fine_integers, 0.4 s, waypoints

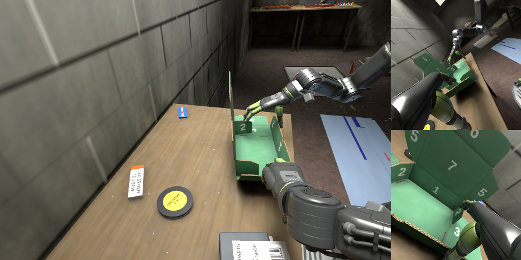R 459 -122 865, 15 4 -99, 97 18 15, 96, tips 12 -18 121, 21 121 114, 3 125 114, -12 122 112, -29 118 91. L 404 274 930, 7 -33 -94, -18 92 -34, 96, tips 15 12 123, 24 -105 125, 6 -106 125, -10 -41 66, -21 -39 60. Base. Camera 472 654 1356, 28 -78 -56, -95 -30 -6
45879,-12181,86540,19440,23479,1926,9600,1163,-1805,12055,2108,12149,11398,296,12457,11400,-1214,12238,11168,-2879,11843,9096,40367,27440,93006,-2900,30481,-5329,9600,1539,1218,12299,2395,-10479,12464,625,-10643,12545,-964,-4067,6637,-2109,-3868,5983,0,0,0

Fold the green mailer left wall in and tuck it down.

45683,-12263,86566,19695,23775,1224,9600,976,-1766,12076,2101,12112,11462,301,12040,11599,-1215,12220,11176,-2866,11833,9105,40386,27430,93002,-2899,30480,-5331,9600,1529,1235,12341,2411,-10600,12452,663,-10677,12602,-967,-4067,6581,-2133,-3915,5960,-7,-1,-1
